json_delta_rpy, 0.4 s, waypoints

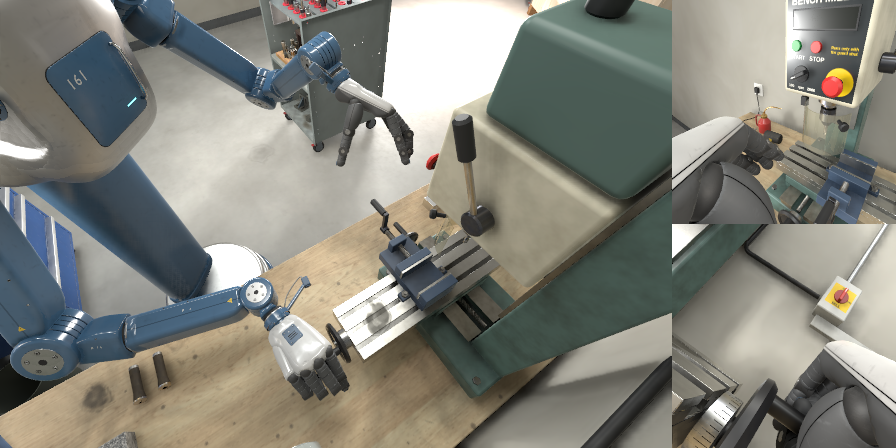R 790 -402 148, 62 -42 -66, 54 -38 75, 0, tips 29 65 114, 24 73 173, 9 62 105, -14 57 94, -31 55 84. L 768 95 373, 16 -56 -81, -98 -17 -7, 136, tips 21 16 175, 30 -149 177, 6 -149 178, -18 -150 173, -40 -147 146. Camera 825 -489 921, -16 55 -82, 97 23 -3

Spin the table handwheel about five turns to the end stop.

{"right": {"position": {"x": -2.1, "y": 3.1, "z": -1.5}, "rotation": {"roll": -0.1, "pitch": 0.2, "yaw": 0.1}, "thumb": {"thumb_x": 1.0, "thumb_y": -2.0, "thumb_z": -0.8}, "index": {"index_x": -4.8, "index_y": -1.0, "index_z": -0.9}, "middle": {"middle_x": -0.2, "middle_y": -0.4, "middle_z": 0.4}, "ring": {"ring_x": -0.1, "ring_y": -0.8, "ring_z": 0.5}}, "left": {"position": {"x": 0.6, "y": -0.6, "z": -0.5}, "thumb": {"thumb_x": 0.0, "thumb_y": -0.3, "thumb_z": 0.1}, "index": {"index_x": 0.2, "index_y": 0.2, "index_z": 0.1}, "middle": {"middle_x": 0.0, "middle_y": 0.1, "middle_z": 0.0}}}
